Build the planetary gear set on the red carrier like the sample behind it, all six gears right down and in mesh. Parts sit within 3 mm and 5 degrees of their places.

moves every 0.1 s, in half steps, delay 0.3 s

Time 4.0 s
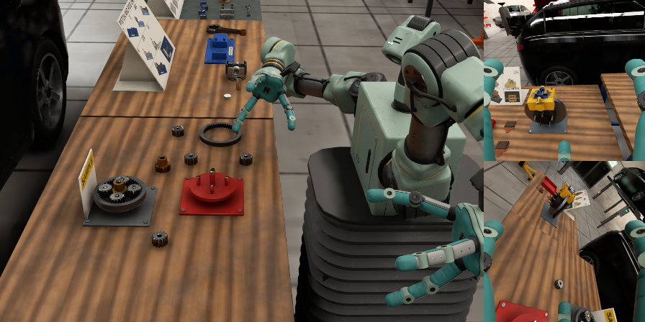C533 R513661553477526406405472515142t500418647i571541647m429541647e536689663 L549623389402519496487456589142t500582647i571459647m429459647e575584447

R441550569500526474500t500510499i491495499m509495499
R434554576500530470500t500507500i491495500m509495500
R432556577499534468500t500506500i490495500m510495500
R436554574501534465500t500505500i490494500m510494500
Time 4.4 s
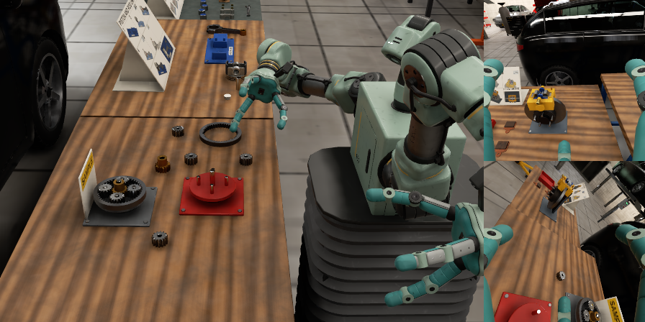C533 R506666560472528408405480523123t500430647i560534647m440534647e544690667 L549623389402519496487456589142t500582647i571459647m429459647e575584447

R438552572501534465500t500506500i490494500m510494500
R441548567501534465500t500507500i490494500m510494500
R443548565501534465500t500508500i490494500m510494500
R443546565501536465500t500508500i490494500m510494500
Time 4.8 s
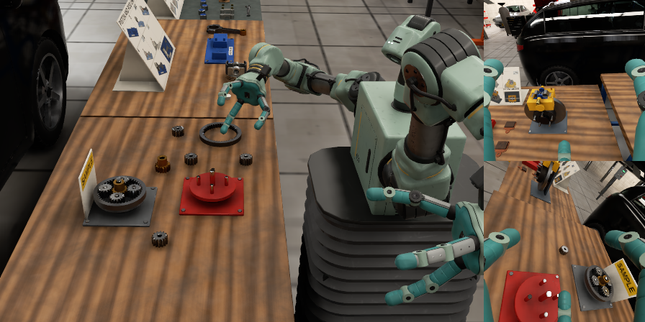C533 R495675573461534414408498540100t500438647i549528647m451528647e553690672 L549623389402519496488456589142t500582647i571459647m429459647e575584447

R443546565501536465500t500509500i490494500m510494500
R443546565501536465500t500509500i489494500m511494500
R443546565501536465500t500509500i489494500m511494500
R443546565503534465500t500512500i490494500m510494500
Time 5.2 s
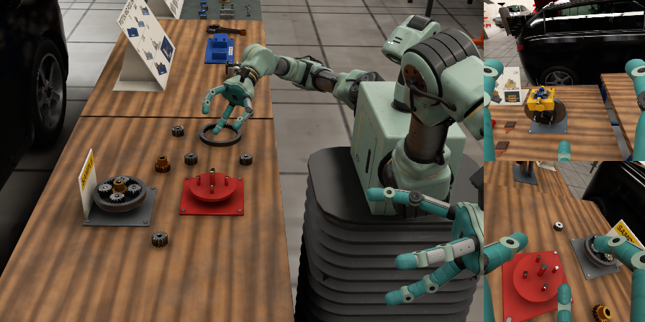C533 R486684583453543422419515557076t500448647i537521647m463521647e557689674 L549623389402519496487456589142t500582647i571459647m429459647e575584447

R441546567501534465500t500512500i495497500m505497500
R437548570501534465500t500512500i497498500m503498500
R436552572501536465500t500503499i498499499m502499499
R432554575501534465500t500507498i489493496m511493496
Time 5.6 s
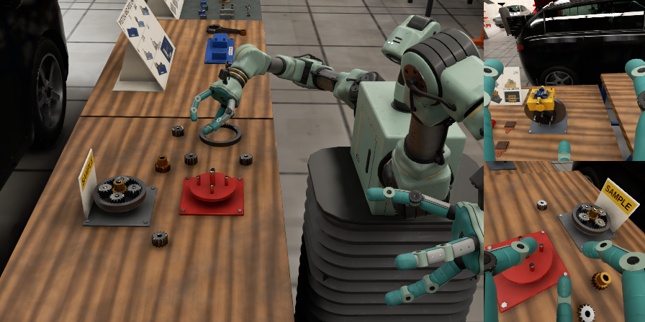C533 R476692594449552432436529571049t500461647i526515647m474515647e557688675 L549623389402519496487456589142t500582647i571459647m429459647e575584447

R432554575501532467500t500504500i499500500m501500500
R439548568502526473500
R450540556501520482500t500502501
R469526537502514488500
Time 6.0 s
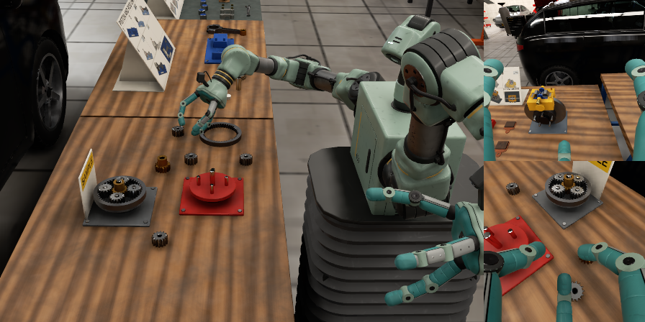C533 R465701606448562442456540581034t500470646i520511645m481511645e553688673 L549623389402519496487456589142t500582647i571459647m429459647e575584447

hold
Rm499500500
hold
hold
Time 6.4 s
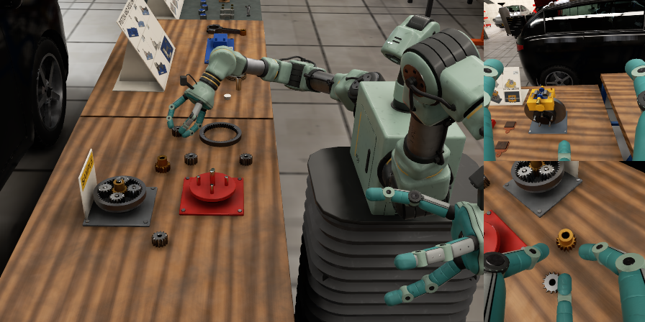C533 R458707614449567447468542585040t500472647i524514647m476514647e550689671 L549623389402519496487456589142t500582647i571459647m429459647e575584447

hold
hold
hold
R502494500
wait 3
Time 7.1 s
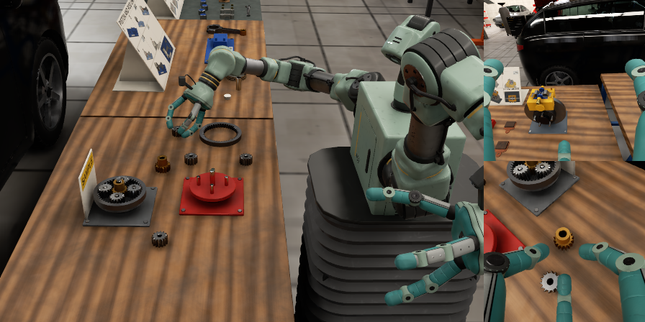C533 R458707614449568447468542585040t500472647i524514647m476514647e550689671 L549623389402519496487456589142t500582647i571459647m429459647e575584447

hold
R492504485509500491500
R480508473519498481500
R470512464530498471500
R468510462536500468500
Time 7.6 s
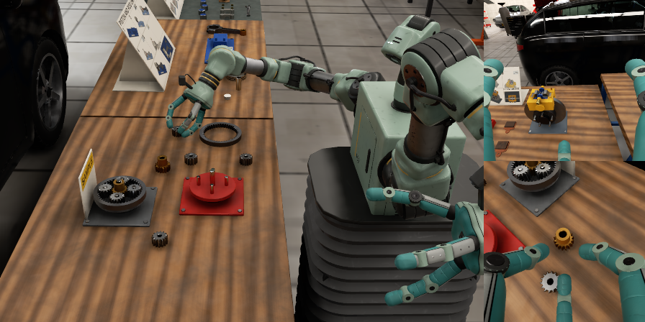C533 R458707614449569448469542585040t500472647i524514647m476514647e549688671 L549623389402519496487456589142t500582647i571459647m429459647e575584447

R470510464537500466500
R475510467537500466500
R477510469537500466500
R477512469538500468500
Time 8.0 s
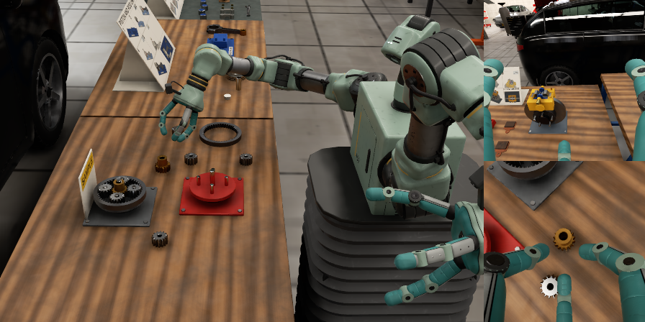C533 R453710608463584460474532591040t500472647i524514647m476514647e534683663 L549623389402519495487456589142t500582647i571459647m429459647e575584447

R475516469538500468500
R476522471537500466500
R478530475537500466500
R483538478536500468500
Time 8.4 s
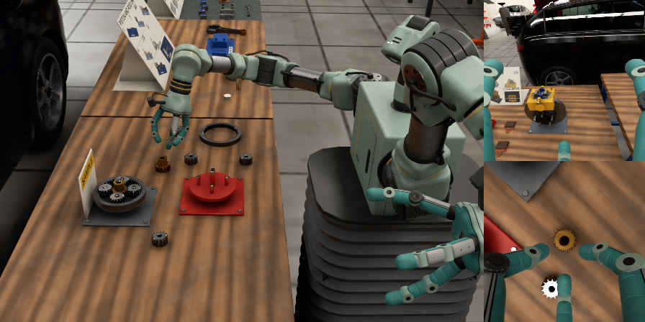C533 R449713604480596478479517596040t500472647i524514647m476514647e520675651 L549623389402519495487456589142t500582647i571459647m429459647e575584447

R490544485527500478500
R495546493
R500534500
hold
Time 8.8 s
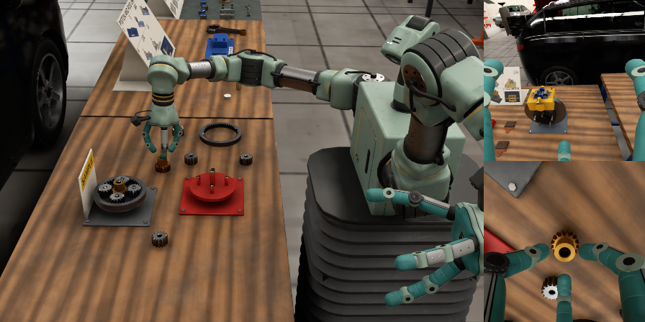C533 R446719601498600497480502598040t500472647i524514647m476514647e509669636 L549623389402519495487456589142t500582647i571459647m429459647e575584447

hold
hold
R502498500
hold
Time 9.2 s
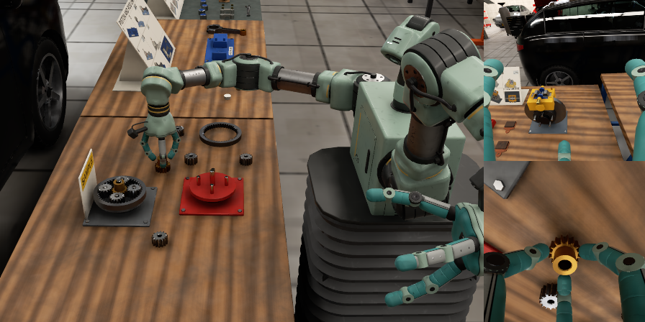C533 R446723601500600500480500598040t500472647i524514647m476514647e508670634 L549623389402519496487456589142t500582647i571459647m429459647e576584447

Rt500505500i496497500m504497500
hold
Rt500505500i496497500m505497500
Rt500505500i495497500m505498500
Rt500505500m505498500
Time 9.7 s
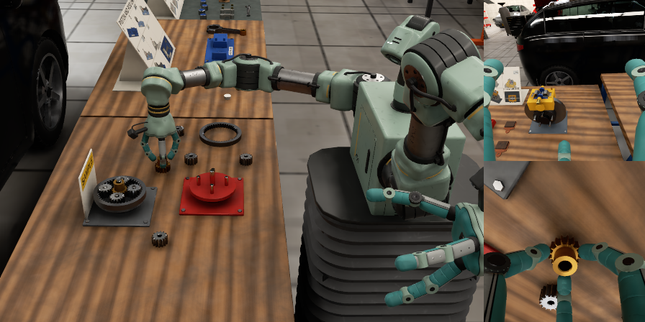C533 R446724600500600500480500598034t500475647i521512647m478512647e508670634 L549623389402519496487456589142t500582647i571459647m429459647e575584447

Rt500507497i491495496m509495496
Rt500513494i482490490m518490490
Rt500508496i488493493m512493493
Rt500508496i487493493m513493493
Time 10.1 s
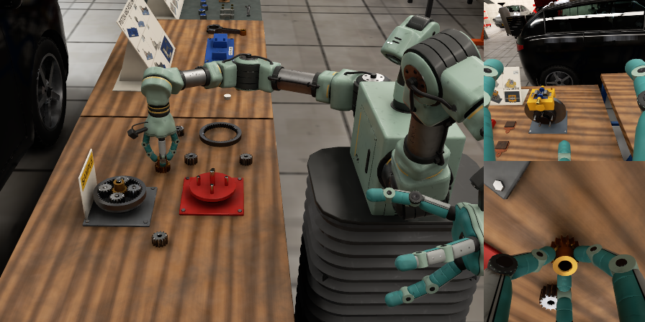C533 R446724600500600500480500598025t500480646i518510647m482511647e508670634 L549623389402519496487456589142t500582647i571459647m429459647e575584447

Rt500511495i484491491m516492491
Rt500512494i483490490m518491490
Rt500513494i482490490m519490490
Ri482490489m519490489
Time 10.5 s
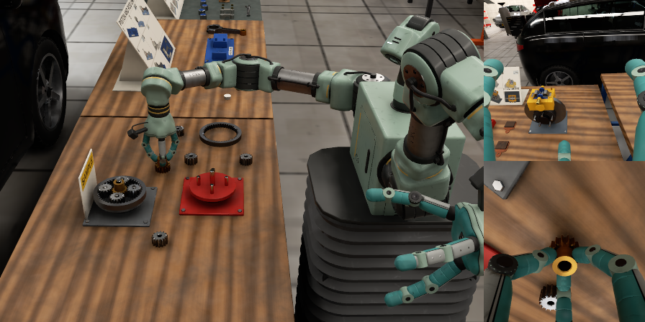C533 R446724600500600500480500598022t500481645i517509646m483509646e508670634 L549623389402519496487456589142t500582647i571459647m429459647e575584447

Rt500514493i481490489
R502482502
R504460499
R513432492
